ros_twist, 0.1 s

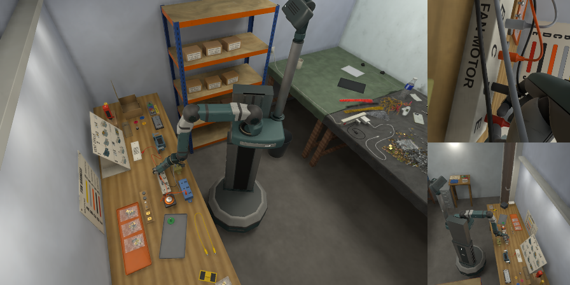R 171 -610 46, -41 -69 -60, 86 -51 0, 6, tips 18 32 107, 18 62 107, 7 43 72. Base. Camera 1029 -130 1311, -66 -6 -75, -9 100 0

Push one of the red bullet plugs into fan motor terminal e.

twist: {linear: {x: 0.002, y: 0.004, z: -0.001}, angular: {x: 0.00, y: 0.00, z: 0.00}}
gripper: {position: 0.010}
thumb: {thumb_x: 0.002, thumb_y: 0.008, thumb_z: -0.018}
index: {index_x: 0.000, index_y: 0.000, index_z: 0.000}
middle: {middle_x: 0.000, middle_y: 0.000, middle_z: 0.000}
cmd_vel: {linear: {x: 0.000, y: 0.000}, angular: {z: 0.00}}
